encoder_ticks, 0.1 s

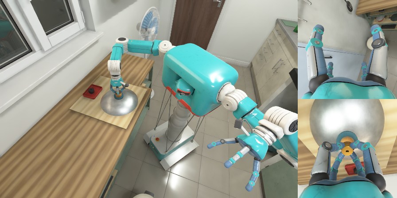R joints 70 63 -58 109 89 -94 82, 446 -261 114, 0 1 -100, 92 -39 0, 22, tips 0 -18 122, 18 0 122, 0 17 122, -18 0 122. L joints 0 83 53 129 -97 86 -61, 383 460 381, 84 -1 -54, -4 -100 -5, 126, tips 0 73 123, 73 0 123, 0 -73 123, -73 0 123. Torso joints 390. Base. Camera 695 430 847, -40 -53 -75, -83 55 6
2841,2762,1391,3287,3055,975,2986,22,0,-18,122,18,0,122,0,17,122,-18,0,122,2045,2996,2650,3510,949,3026,1359,126,0,73,123,73,0,123,0,-73,123,-73,0,123,390,0,0,2048

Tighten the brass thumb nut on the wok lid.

2846,2763,1378,3285,3059,981,3327,7,0,-6,116,-3,0,111,0,-2,112,2,0,112,2045,2996,2649,3511,948,3026,1359,126,0,73,123,73,0,123,0,-73,123,-73,0,123,390,0,0,2048
